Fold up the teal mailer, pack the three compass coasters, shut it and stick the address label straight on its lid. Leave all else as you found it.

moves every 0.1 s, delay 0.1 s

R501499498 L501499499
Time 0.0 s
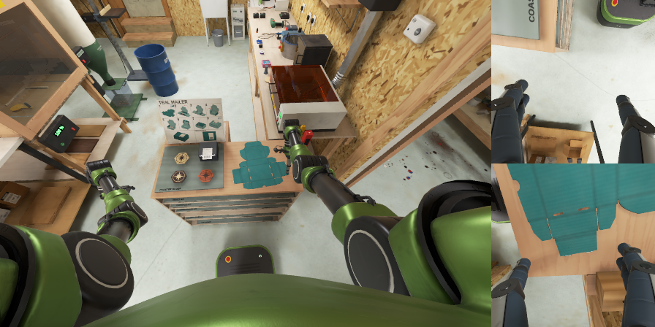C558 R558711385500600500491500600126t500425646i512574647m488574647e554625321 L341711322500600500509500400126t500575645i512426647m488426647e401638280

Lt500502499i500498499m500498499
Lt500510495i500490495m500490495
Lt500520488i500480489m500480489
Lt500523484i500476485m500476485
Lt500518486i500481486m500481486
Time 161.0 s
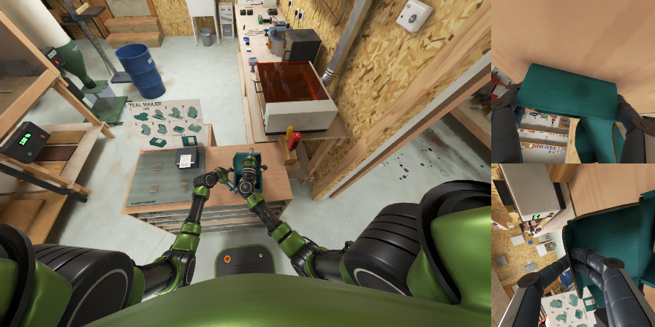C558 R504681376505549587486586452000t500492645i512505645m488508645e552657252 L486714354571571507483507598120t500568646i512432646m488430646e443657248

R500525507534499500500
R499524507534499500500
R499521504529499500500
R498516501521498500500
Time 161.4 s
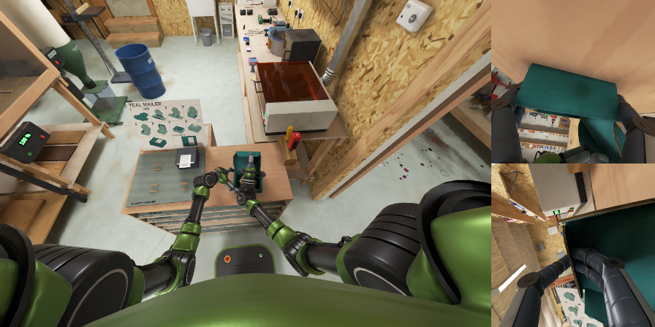C558 R504687379505513599486598488000t500492645i512505645m488508646e546657259 L486714354570571507483507598120t500568646i512432646m488430646e443657248

R499509499512499500500
Rt500515492i500491496m500489495
R500501495501500500500t500505498i500497499m500496499
R500499491498500500500t500499500i500501500m500501500
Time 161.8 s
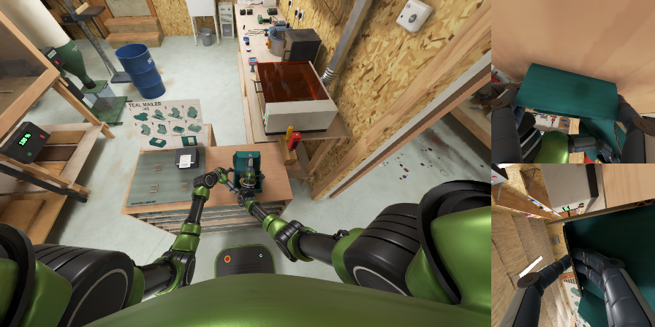C558 R504690380504498600486599502000t500492645i512505646m488508646e539655269 L486714354570571508482507598120t500568646i512432646m488430646e442657247

R500496484494500500500t500498500i500502500m500502500
R501492477491500500500t500498500i500504500m500504500
R501486467487500500500t500498499i500505500m500505500
R502483457484500500500t500490499i500514500m500513500
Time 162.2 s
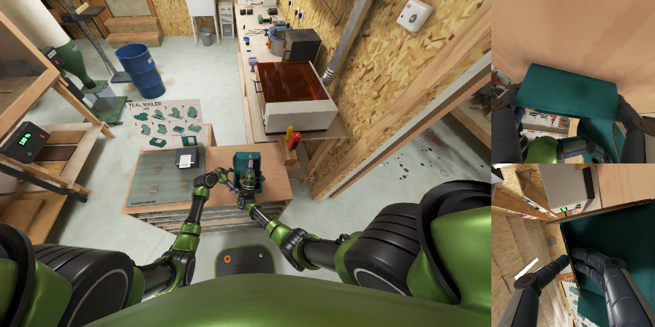C558 R504688375504505600486599495006t500486646i512508646m488511646e543656262 L486714354571570508483507598120t500568646i512432646m488430646e443657247

R502482448481500500500t500487499i500515501
R502482444478500500500t500488499m500509501
R502478453472500500500t500492499
R501472467467500500500m500502500
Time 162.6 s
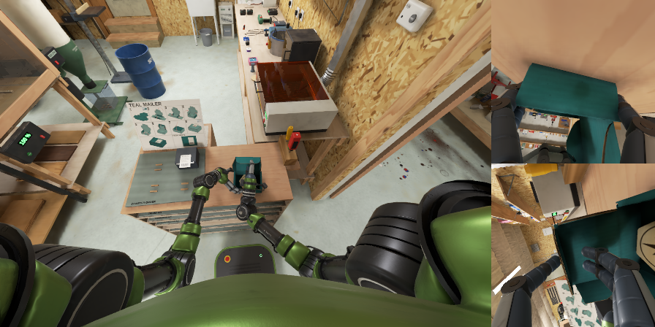C558 R504683358505528596486595473033t500472645i512522646m488522646e557657246 L486714354571571508483507598120t500568646i512432646m488430646e442657248

R500466482462499500500t500501500
R499462491460499499500t500504501i500501500m500501500
R498463499460498499500t500505501
R497466504463498499500
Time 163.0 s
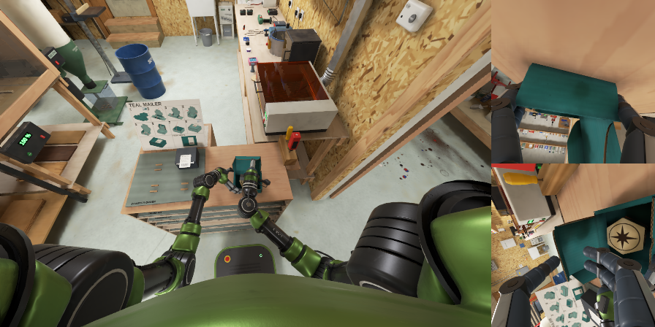C558 R505673352506565576485575436034t500472645i512523646m488524646e564656241 L486714354571570508483507598120t500568646i512432646m488430646e442657248

R497476505473498500500
R497486502484498500500
hold
hold
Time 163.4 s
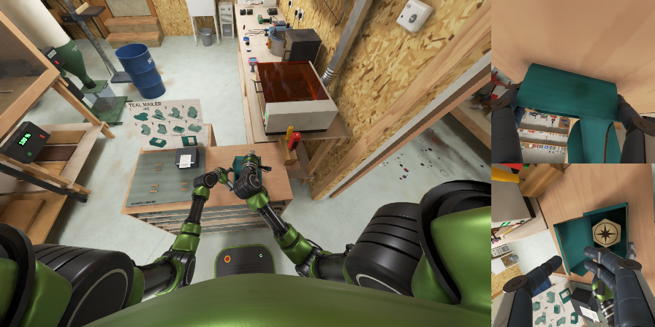C558 R504666353504584553487553417032t500475645i512524647m488524647e555657248 L486714354571570508483507598120t500568646i512432646m488430646e443657247

hold
hold
R490501511494513501500t500498500i500502500m500502500
R480502522488527503500t500496500i500504500m500504500
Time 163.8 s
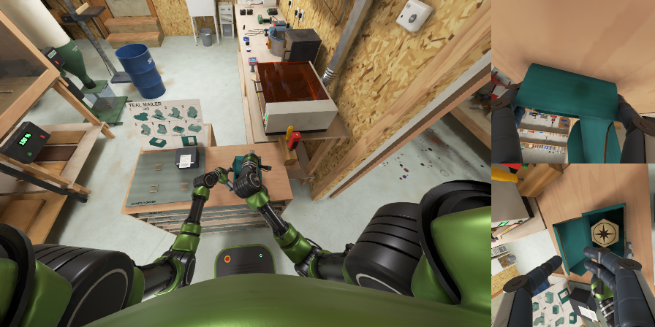C558 R504666353505585552487553416032t500475645i512524647m488524647e554657249 L486714354570571508483507598120t500568646i512432646m488430646e442657248

R471501530483537504500
R468500532481541504500t500497500i500504500m500504500
R468499532481541504500t500498500
R469499532481541504500t500497500i500504500m500504500
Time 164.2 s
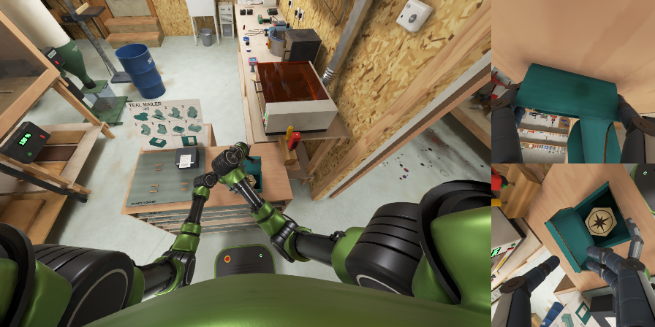C558 R496668362518593531451536420040t500471645i512528647m488528647e535654269 L486714354571570508483507598120t500568646i512432646m488430646e443657248

R471501530483538505500t500497500
R472504528485534506500
R475513523488527505500
R478523516491520504500i500499500m500499500
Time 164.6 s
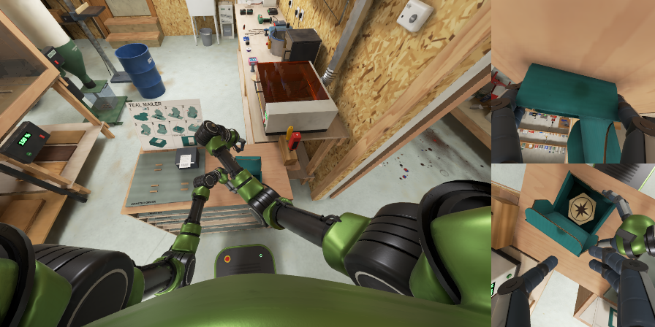C558 R486669372520598504420519443046t500468645i512531647m488531647e516639293 L486714353570571508483507598120t500568646i512432646m488430646e443657247

R489534508493514502500i500499500m500499500
R499539501495509500500t500501500
R506542496497505500500t500504499i500497499m500497499
R508539493498501500500t500503500i500497500m500496500
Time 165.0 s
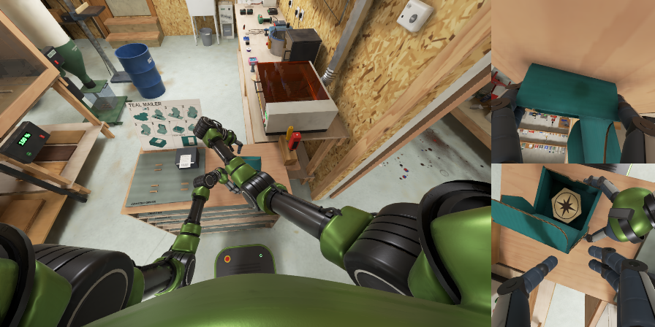C558 R482680375518598493411513456045t500468645i512531647m488531647e510629303 L486714353570571508483507598120t500568646i512432646m488430646e443657247

R508527490499492500500t500502500i500498500m500498500
R508513489500482502500t500505499i500496499m500496499
R508502489501472505500t500501500i500499500m500499500
R509498490503465509500t500504500i500497500m500497500
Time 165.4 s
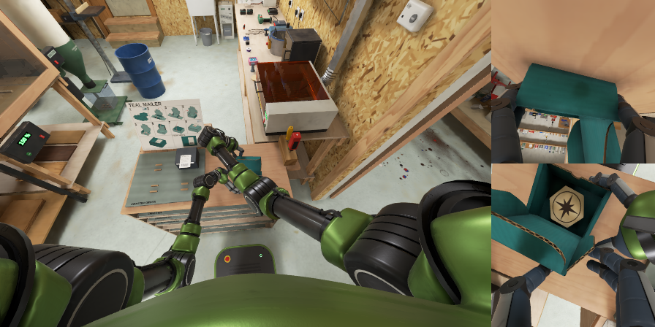C558 R484688372518598493416512447037t500473645i512527646m488527646e512633300 L486714353571570508483507598120t500568646i512432646m488430646e443657247

R511497492506462512500t500506499i500495500m500495500
R512498494508462514500i500496499m500495499
R512498497509463515500t500506498i500495499m500495499 L501500499
R512499498509465514500t500501499i500498499m500498499
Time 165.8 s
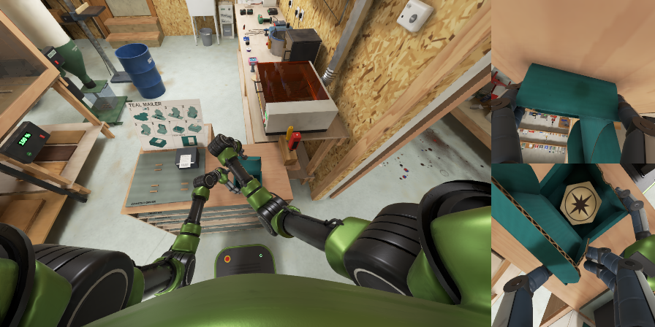C558 R487688370505600504444506417028t500478644i512524646m488522646e524646287 L486714353571570508483507598120t500568646i512432646m488430646e443657247

R510499500510467511500t500502499i500497499m500498499
R509500501511470509500t500502499i500496499m500498499
R508500502513473507500
R506501501513476506500t500505499i500494499m500495499
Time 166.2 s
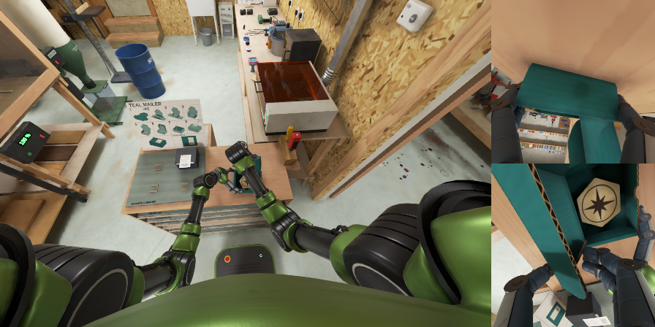C558 R489688371489598514478511403023t500481643i512522645m488520645e536653276 L486714354571570508483507598120t500568646i512432646m488430646e443657247

R505500501510484504500
Rt500504500i500495499m500496500
Rt500504500i500495499m500497500
R500500499499500500500
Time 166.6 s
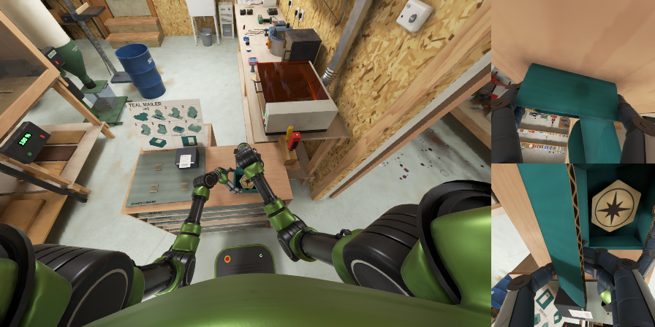C558 R490688372482596522494521402016t500484642i512519645m488515644e541655269 L486714354570571508483507598120t500568646i512432646m488430646e442657247

R500500499490502496500t500501500i500496500
R500498498480504492500i500498500m500500501
R501495499472505489500i500499500m500501500
R504492499469506488500t500499500i500501500
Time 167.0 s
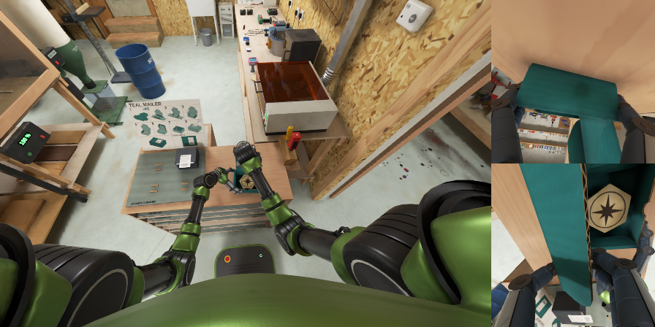C558 R490688371487599509493509401014t500485643i512517645m488514645e539654273 L486714354570571508483507598120t500568646i512432646m488430646e442657248

R511489499472505489500t500498500i500503500m500502500
R518487498478504491500t500500499i500501500m500501500
R524487497487502494500t500499500i500501500m500502500
R526485497t500497500i500504500m500503500
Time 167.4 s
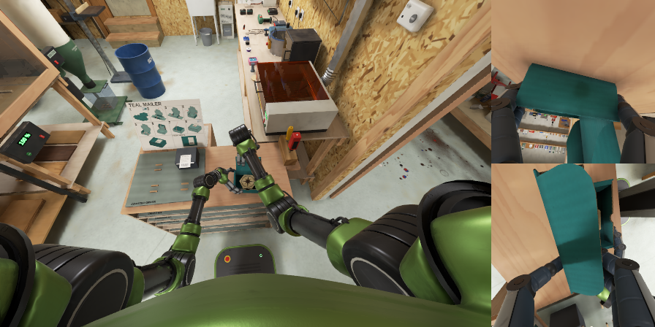C558 R494685370499598480486480403019t500482643i512520645m488517645e532647288 L486714353571571508483507598120t500567646i512432646m488430646e443657247

R523480498t500484502i500514501m500515501
R518474501501500500500t500490502i500505501m500510501
R512470501512500500500t500487501i500509500m500512501
R508469501524500500500t500497501i500502501m500503501
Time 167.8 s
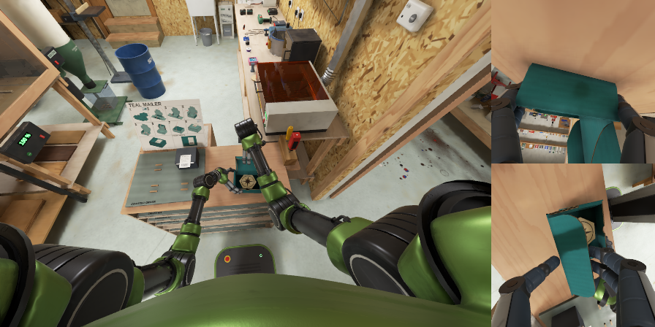C558 R501678370500598478486478404040t500471645i512528646m488528646e533647290 L486714353570571508483507598120t500568646i512432646m488430646e442657247

R506471502534500499500i500502500
R506474507538500499500t500504500i500496500m500496500
R507479515539500499500t500505500i500495500m500495500
R507484521537500500500t500505500i500495500m500495500
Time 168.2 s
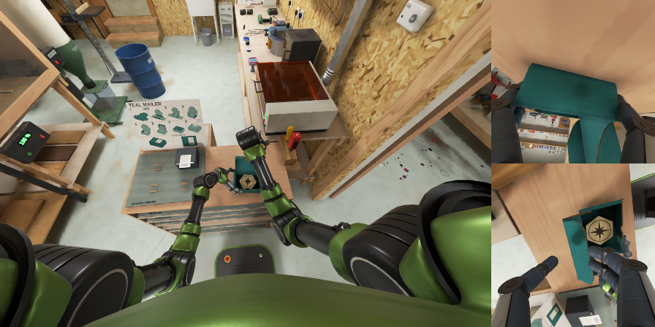C558 R504669373501599514485514402042t500470645i512529646m488529646e537652280 L486714354570571508483507598120t500568646i512432646m488430646e443657247

R505490517527500500500t500502500i500499500m500499500
Rt500504499i500497499m500497499
Rt500502500i500498500m500498500
Rt500504500i500497500m500497500
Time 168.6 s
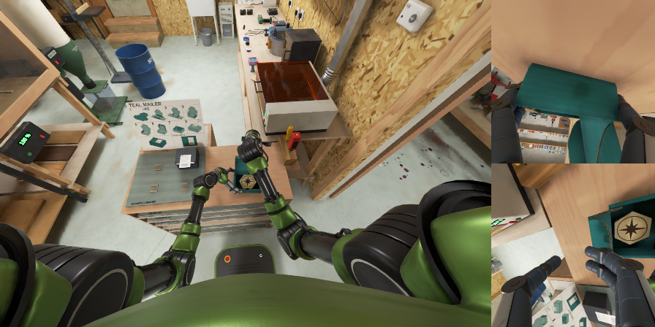C558 R505666379501591541485541410034t500474645i512525646m488525646e541655270 L486714354570571508483507598120t500568646i512432646m488430646e442657247

R500500499501500500500t500507498i500495499m500495499
Rt500501500i500499500m500499500
Rt500498501i500501501m500501501
R500503496500499500500m500502501
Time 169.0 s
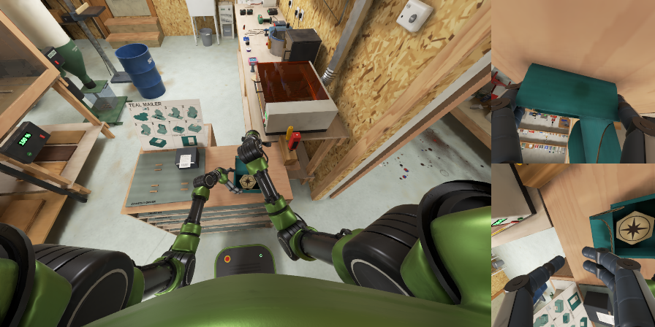C558 R505666379501591542485542410027t500478644i512522646m488522646e541655269 L486714354570571508483507598120t500568646i512432646m488430646e443657247

R500509490
R499514479499498501500t500499500i500501500
R499515466497499501500
R500513457495499501500
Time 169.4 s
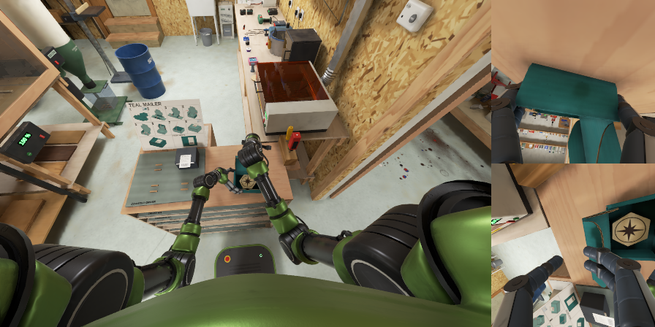C558 R505669375500591542486541410031t500475646i512524647m488523647e543656267 L486714353570571508483507598120t500568646i512432646m488430646e443657247

R500513454496500500500
R501515456
R500518459
R500523464492500500500
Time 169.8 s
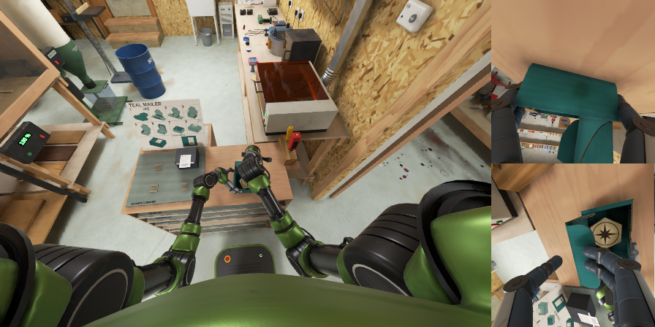C558 R505674361500592538486538408031t500475646i512523646m488524647e548657257 L486714354571571508483507598120t500568646i512432646m488430646e443657247

R501529470479500500500i500502500
R500532475478500500500
R500535478489500500500i500502500
R500536479505500500500
